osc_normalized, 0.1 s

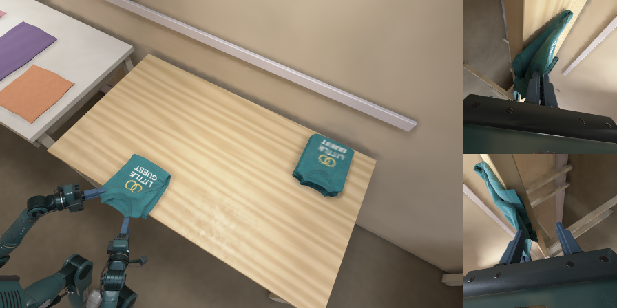R 434 -100 793, 78 52 -36, -42 -1 -91, 55. L 492 41 852, 75 -58 -33, 41 1 91, 4. Base. Camera 414 -539 1844, 42 19 -89, 47 -88 3

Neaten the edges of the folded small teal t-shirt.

[0.000, -0.025, 0.007, -0.006, 0.019, -0.017, 0.00, -0.009, -0.002, -0.021, 0.023, 0.009, 0.046, 0.97, 0.000, 0.000, 0.000]
